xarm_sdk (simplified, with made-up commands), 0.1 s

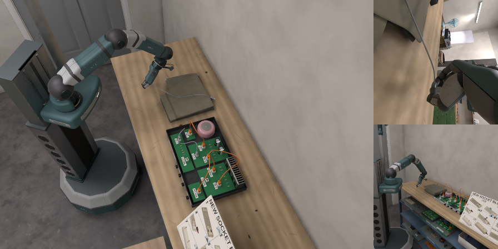R 297 351 45, -59 -4 -81, 1 -100 4, 1, tips 19 32 108, 19 54 110, 6 44 64. Base. Camera 890 -706 1410, -16 53 -83, 96 30 0
arm.set_servo_cartesian([296.7, 350.8, 44.7, 176.8, 36.1, -1.2])
arm.set_gripper_position(13)
arm.move_thumb(18.8, 32.4, 107.9)
arm.move_index(18.5, 54.1, 109.9)
arm.move_middle(6.5, 43.6, 63.7)
base.move(0.0, 0.0, 0.0)

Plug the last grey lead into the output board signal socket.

arm.set_servo_cartesian([296.7, 351.0, 26.5, 176.8, 36.0, -1.2])
arm.set_gripper_position(0)
arm.move_thumb(19.0, 51.2, 94.9)
arm.move_index(24.7, 30.9, 90.9)
arm.move_middle(6.5, 44.4, 63.1)
base.move(0.1, 0.0, 0.0)
